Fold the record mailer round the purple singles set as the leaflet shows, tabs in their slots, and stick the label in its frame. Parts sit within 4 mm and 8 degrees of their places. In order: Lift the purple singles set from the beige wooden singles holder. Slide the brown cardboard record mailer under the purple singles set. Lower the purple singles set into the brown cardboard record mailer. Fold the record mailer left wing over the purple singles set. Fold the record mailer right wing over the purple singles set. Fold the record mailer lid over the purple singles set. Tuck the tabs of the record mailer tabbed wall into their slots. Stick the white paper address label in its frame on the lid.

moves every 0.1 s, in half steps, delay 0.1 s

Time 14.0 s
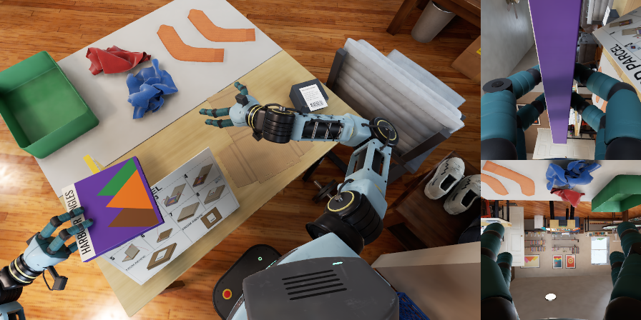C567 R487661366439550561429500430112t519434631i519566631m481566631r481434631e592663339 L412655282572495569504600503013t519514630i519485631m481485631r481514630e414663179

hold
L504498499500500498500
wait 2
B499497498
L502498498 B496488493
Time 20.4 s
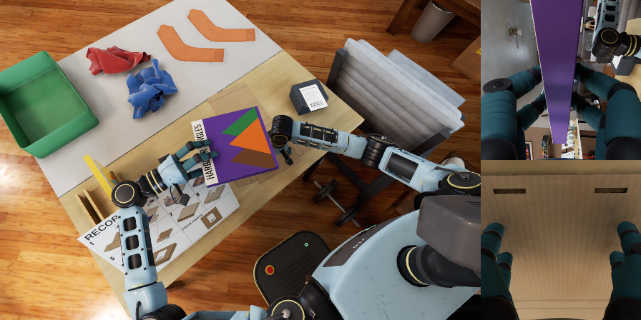C567 R531740360499600501414500449112t519434631i519566631m481566631r481434631e607690341 L480656325585495552505600501013t519514630i519485631m481485631r481514630e460663225

hold
hold
R504506497
R513506478500496500500
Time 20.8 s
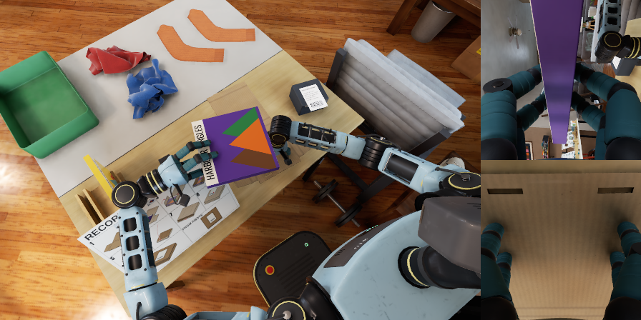C567 R531742360500600500414500449112t519434631i519566631m481566631r481434631e605689340 L480655325585495552505600501013t519514630i519485631m481485631r481514630e460663225

R522506457500492500500
R532506439500488500500
R537506432500488500500
R537506428500488500500
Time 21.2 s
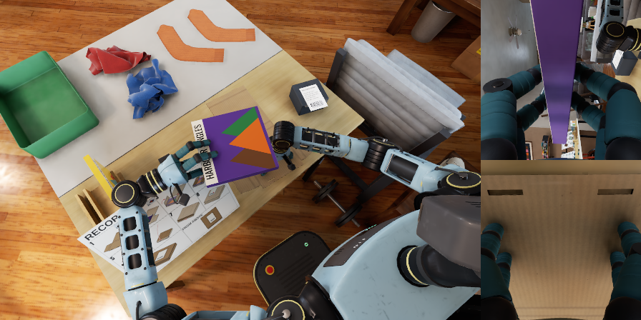C567 R534742354499600501416500446112t518433631i519566631m481566631r481433631e609692339 L480656325585495552505600501013t519514630i519485631m481485631r481514630e460663225

R537506430498488498500
R537506428498488498500
R537506430498488498500t500501500r500501500
R537506428498486500500
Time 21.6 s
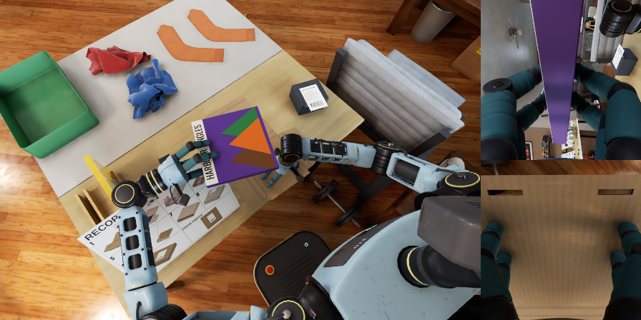C567 R539742344499600501419500441112t518433631i519566631m481566631r481433631e615695337 L480656325585495552505600501013t519514630i519485631m481485631r481514630e460663225

R537506432498488498500t500502501r500502501
R527506450500490498500
Rt501502501
Lm500543466
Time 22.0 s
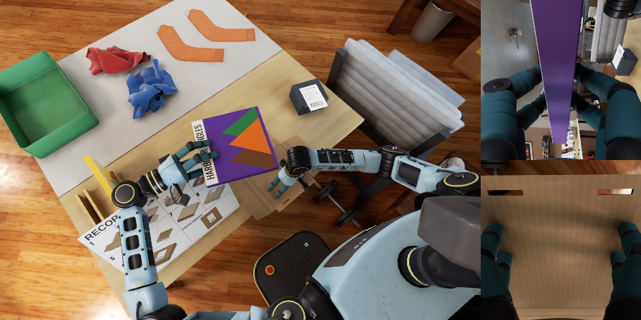C567 R544742334499600501424500435112t518434631i519566631m481566631r481434631e620697336 L480656325585495552505600501013t519514630i519485631m481485631r481514630e460663225

R507506493i500499501
R505506495498500500500
hold
R505506495
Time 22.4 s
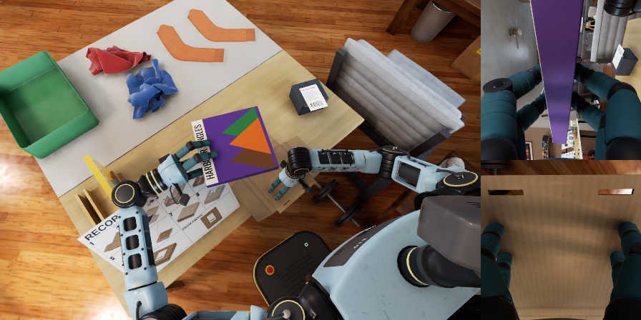C567 R544742333500600500424500435112t519434631i519567631m481566631r481434631e620698335 L480656325585495552505600501013t519514630i519485631m481485631r481514630e460663225

R505492495i500498500m500499501
R505470495
R506444499495502509500t500512500i500487500m500488500r500512500
R504422501489504520500i500489500
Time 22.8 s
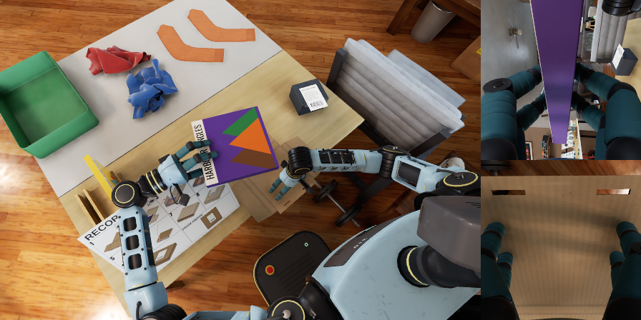C567 R545740333499600500424500435112t519435631i519565631m481566632r481435632e621698335 L480656325585495552505600501013t519514630i519485631m481485631r481514630e460663225

R511416507484506528500t499510499i500489499m500490499r500510499
R518420512479506535500t500510499i500490499m500490499r500510499
R523428519477508538500t500512500i500490500m500489500r500511500 L521502505
R528434526477508539500t500512500i500488500m500488500r500512500 L549510515500498500500e509526505
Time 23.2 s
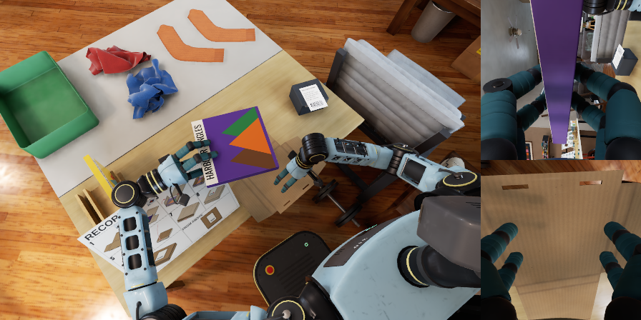C567 R546727334483598491423481439084t519450631i519551631m481552631r481449631e626696337 L480656325585495552505600501013t519514630i519485631m481485631r481514630e460663225

R533438532477508539500t500513500i500488500m500488500r500512500 L574516526500496500500e513542508
R537442535477508539500t500512500i500489500m500489500r500511500 L589520530e520554511
R539444537475508540500t500505500i500490500m500489500r500511500 L593520532502496498500e523558517
R539444537475508542500t500504500i500495500m500495500r500505500 L593522532502494498500e527560520
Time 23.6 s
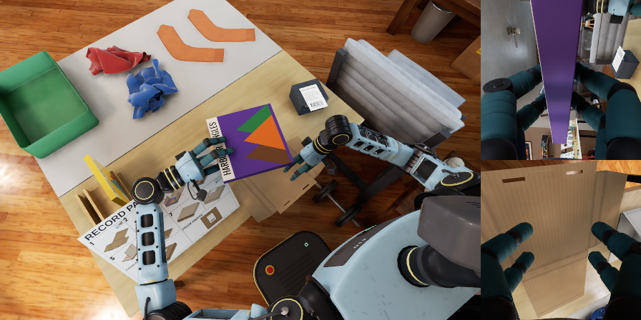C567 R549718338464591481427460445059t519464631i519539631m481540631r481460631e640695336 L490658329585495553505600501013t519514630i519485631m481485631r481514630e462669226

R537446537477508541500i500495500m500495500r500505500 L593522532e532562524
R537446535477508541500t500507499i500491499m500491499r500509499e560498465 L591524532500494500500e530554526
R537446535477508539500t500518496i500475494m500475494r500525494 L587526532e526544527
R537446535477508539500t500499500i500500499m500499500r500500499 L583530533500496500500e522534529
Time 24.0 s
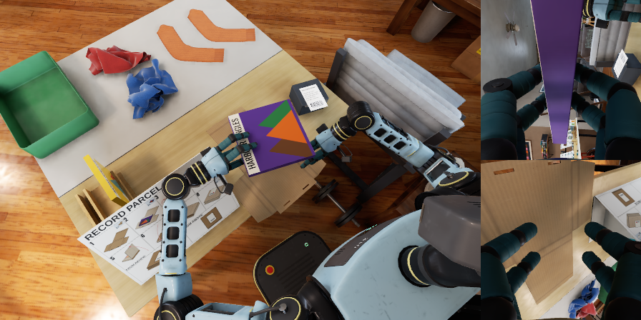C567 R555708344443577471437437455048t519468631i519532631m481533631r481468631e652694332 L505662335583495555505600502013t519514630i519485631m481485631r481514630e466678229

R537446535477508541500i500506501r500494501 L577536534e522530529
R535448536477510541500t500490502m500512502 L569546533500498498500e524530531
R535448536477510541500 L561554534
R535448536477508541500 L553562533
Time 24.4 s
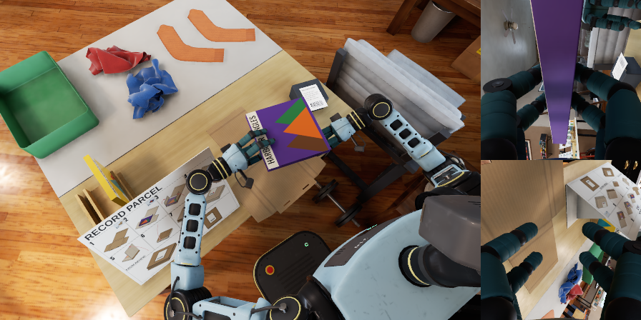C567 R561698350424555465454417469046t519468631i519530631m481530631r481470631e658695325 L519669341582494557506600502013t519514630i519485631m481485631r481514630e470683234

R535446536475508542500i500501500r500499500 L540554527500498500500
R535448536475508540500 L526536515t500475488i500543467m500543465
R535448534475508540500
R535446532477508541500 L504504499
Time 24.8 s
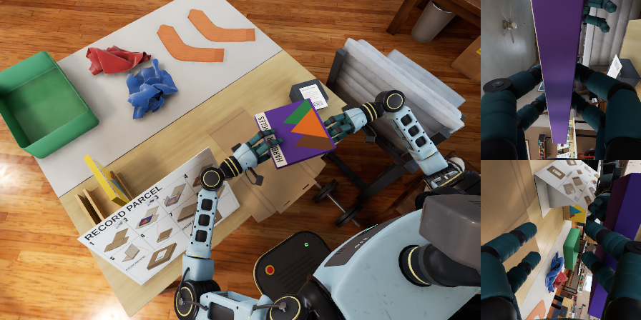C567 R567689357413532463473405483048t519468631i519532631m481532631r481468631e659697320 L525677346582495557506600502013t519514630i519485631m481485631r481514630e474688238

R528448530479508539500t500505500i500495500m500495500r500505500
R520454526481508535500
R500464514484506528500t500505500i500495500r500505500
R473476498489504520500t500504499i500494499m500495499r500506499
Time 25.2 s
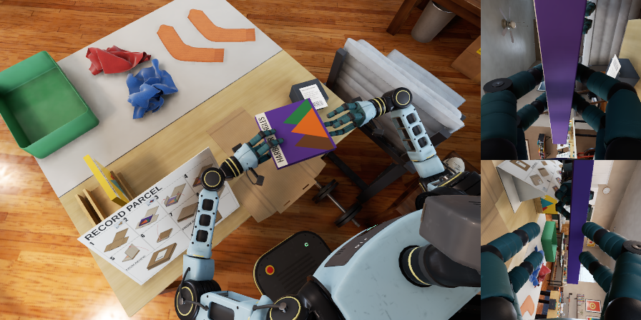C567 R571680362407508464493400496040t519472631i519529631m481528631r481472631e656700317 L525678346582495557505600502013t519515630i519486631m481485631r481514630e475688238

R449484485494502513500t500509498i500485496m500486497r500515496
R434492475t500501500i500499500m500499500r500501500
R440496476t500498501
R461498483
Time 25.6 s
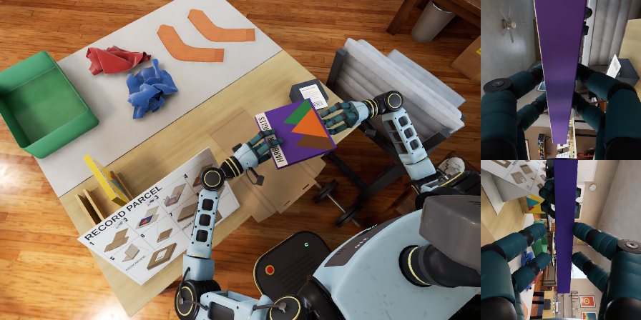C567 R563678360406500465500400500027t519477630i519521630m481521630r481479630e651703316 L525678346582495557505600501013t519515630i519486631m481485631r481514630e475688238

hold
hold
Rt500505500i500495500m500496500r500505500
hold
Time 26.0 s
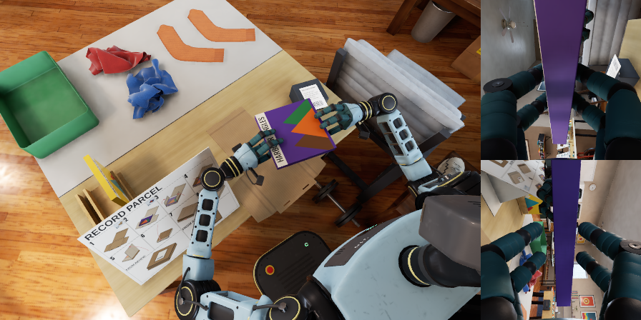C567 R559678359406500465501400500035t519474631i519525631m481525631r481475631e649704316 L525678346582495557505600501013t519515630i519486631m481485631r481514630e475688238

Rt500505500i500495500r500505500
Rt500505500i500495500m500496500r500505500
Rt500505500i500495500m500496500r500505500
Rt500505500i500495500m500496500r500505500
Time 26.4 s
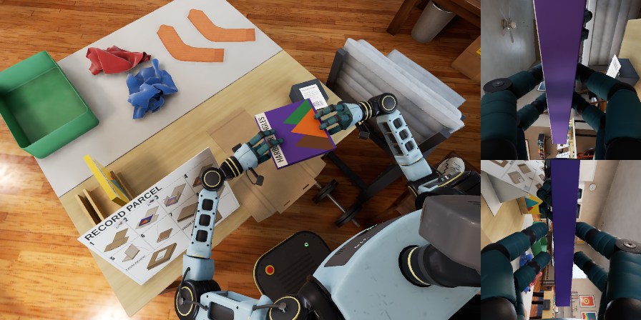C567 R559678359406500466501400500023t519481631i519520631m481521631r481481631e649704316 L525678346582495557505600501013t519515630i519486631m481485631r481514630e475688238

Rt500505500i500500499m500496500r500505500
Rt500505500i500501500m500496501r500505500
Rt500501499i500497499m500499500r500502499
Rt500511495i500478492m500482492r500517492 L502498498502500498500
Rt500521488i500463479m500465480r500532480
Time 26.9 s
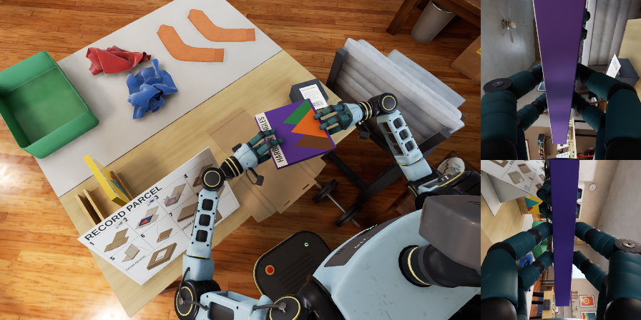C567 R559678359406500466501400500018t519486631i519520631m481519632r481485631e649704316 L525678346582495557505600501013t519515630i519486631m481485631r481514630e474688238

Rt500528483i500456469m500458470r500541470
Rm500459471
Ri500458470
Rr500539471
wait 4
R499500496
hold
hold
L500498498500500500500t500486495i500525487m500525486r500477489
L500500498t500499500i500499500m500501500r500501500
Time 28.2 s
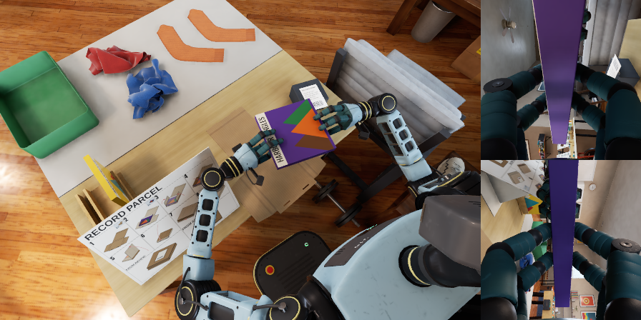C567 R559678358406499466501400500013t519487630i519516631m481516630r481487630e649704316 L525678346582495557505600502013t519515630i519486631m481485631r481514630e475689238

Lt500502500i500498500m500498500r500502500
Lt500504500i500496500m500496500r500504500
R501498496 L502502498t500510500i500490500m500490500r500510500
L497502494t500514500i500487500m500487500r500514500
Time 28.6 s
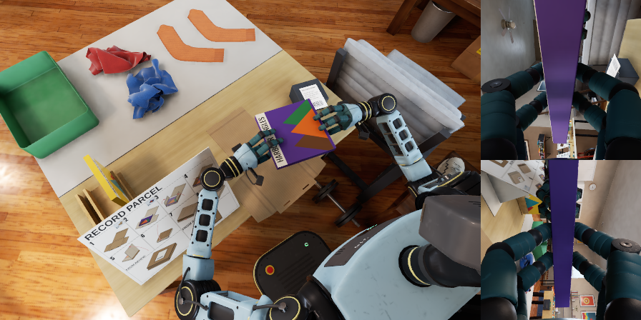C567 R559678358406500466501400500013t519487630i519516631m481516630r481487630e649704316 L525678346582495557505600502018t519517631i519483631m481483631r481517631e475689238

L470506476t500514499i500490500m500490500r500514500
R500498498500500500500 L441508456t500493500i500506500m500505500r500496501
Rt500526485i500457469m500459470r500539472 L430514443495496497500i500512500m500512500r500489500e484488440
R497500494500502498500 L437518442491494491500t500489500i500513500r500488500e485486435
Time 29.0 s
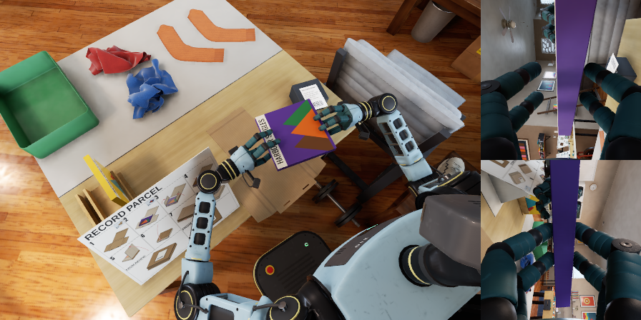C567 R559678358406500466500400500013t519487629i519516631m481516630r481487630e649704316 L521679343582495557505600501041t519530631i519473631m481473631r481530631e474688235

R491512491501512490500 L454522448484490486500t500495500i500506500m500506500r500492500e491490435
R484526486501522480500 L469526454479486483500t500495500i500504500m500504500r500495500e503498437
R477536483500530472500 L484530460475484479500m500503500r500495500e514506438
R475540481500534468500 L493532463472482476500t500497499i500507498m500506498r500495498e522512438
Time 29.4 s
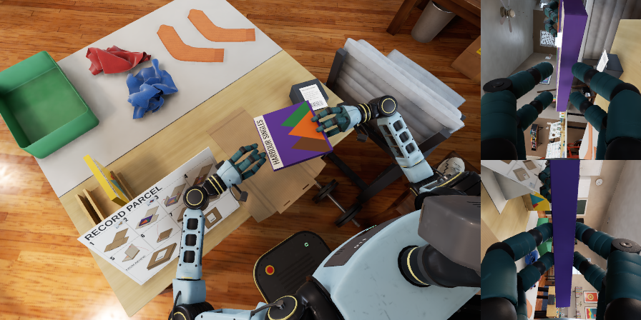C567 R557680358405506471494400500013t519487629i519516631m481516630r481487630e651704314 L512683335578494562512599494017t519518631i519484631m481484631r481518631e472687224

R473542481502534467500 L499532466470480474500t500492497i500514495m500514495r500486495e524512440
R469544480502536467500 L506532467470478472500t500499500i500499500m500500501r500499500e518504441
R469544480504536467500 L508534471468476472500i500496501m500497501e516498441
R471542480504536467500 L508534469468478472500e518496443
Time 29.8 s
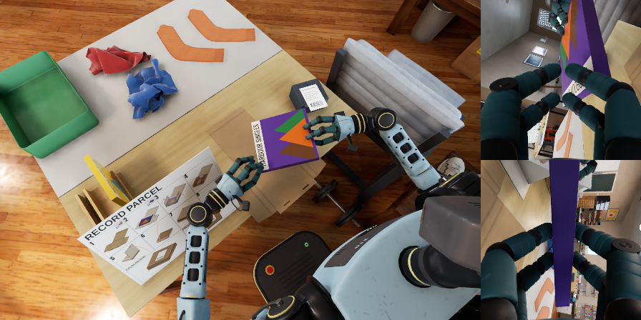C567 R553688355404524489475403502013t519487629i519516631m481516630r481487630e656703311 L511688329570495572527594480002t518511629i519493629m481493629r481508629e476688213

R473540480502536467500 L506534469468478472500
R473540480502536469500 L508534469468478472500
R475538479500538474500 L508534471468478472500e514486452
R477536477501540478500 L508532471468478472500e510482456
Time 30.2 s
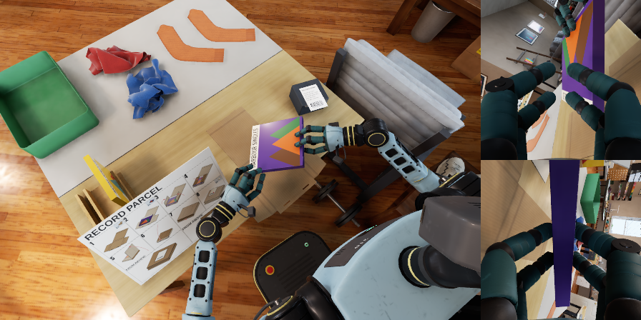C567 R548696353410543508458410508013t519487629i519516631m481516630r481487630e656703310 L512694325559499581545583468011t518514631i519487631m481486631r481513631e478686204

R480532474500542482500 L508532471466476470500e504476459
R482530470500544484500t500525486 L508532469466476472500
R483528468499544490500 L508534471466478472500
R487526465499546494500 L508534471468478472500
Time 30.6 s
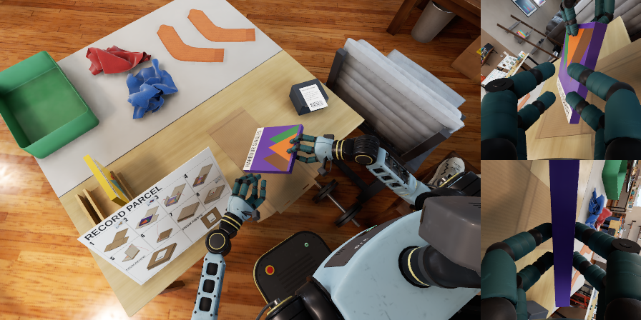C567 R544703349420554528450416519013t519487629i519516631m481516630r481487630e649708303 L512700320548507588563567461011t518514631i519486631m481486631r481514631e479683197

R491526463500546498500 L508534471468478472500
R495528460502546502500 L508532471468476472500
R500530456507542507500 L508532471466478472500
R506534453510538511500 L508532471466478472500
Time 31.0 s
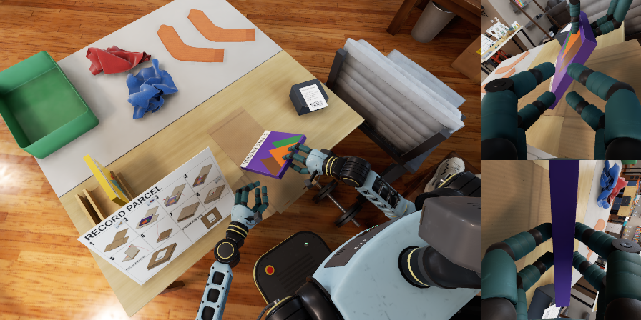C567 R542708344432556547454417532013t519487629i519516631m481516630r481487630e641710288 L513706316538516591577548459011t518514631i519486631m481486631r481514631e477677193

R515540447514532516500 L508532471466478472500
R524546442521524519500 L508532473466478472500e469456512
R534550437526518525500 L508532473466476472500e468456517
R535552435528512526500 L506532473466476472500e472462518
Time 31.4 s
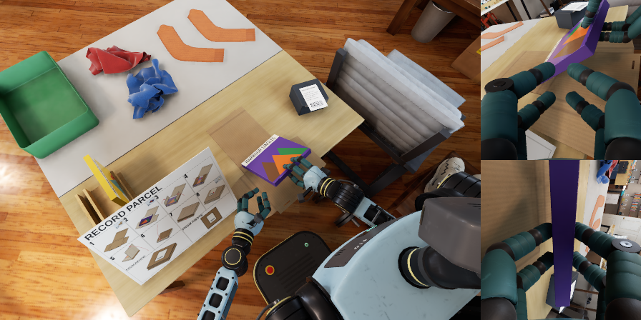C567 R544714337440547564468412534013t519487629i519516631m481516630r481487630e644705269 L514712311530529591589527462011t518514631i519486631m481486631r481514631e473670193

R525540444521504519500 L506532471466476472500e478468515
L506532473468478474500e482476515
L505524481477486481500
L503514490
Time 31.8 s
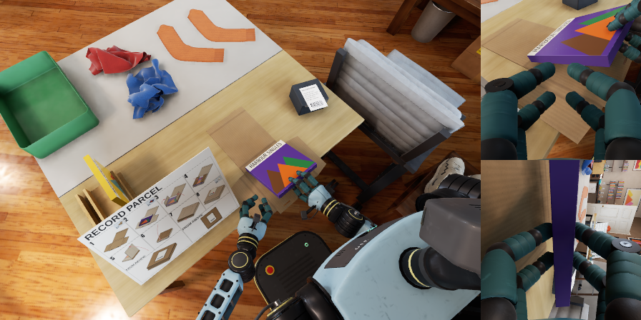C567 R548721329439532572480405524013t519487629i519516631m481516630r481487630e648694251 L515717307523541588596506472011t518514631i519486631m481486631r481514631e469665196

hold
hold
R502498500
hold
